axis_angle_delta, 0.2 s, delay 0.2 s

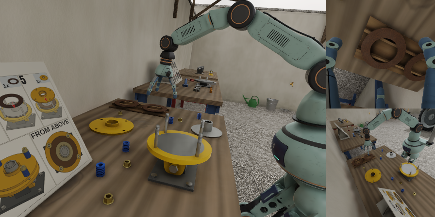R 614 -184 934, 7 2 -100, 100 -4 7, 142, tips 0 -82 147, 71 41 147, -71 41 147. Base. Camera 379 809 1145, 20 -94 -28, -97 -24 11

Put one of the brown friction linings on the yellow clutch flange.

position: 2.4 -1.3 -3.0; rotation: -0.19 0.92 0.34 4.9; thumb: 0.0 0.0 0.0; index: 0.0 0.0 0.0; middle: 0.0 0.0 0.0
base: 0.0 0.0 0.0
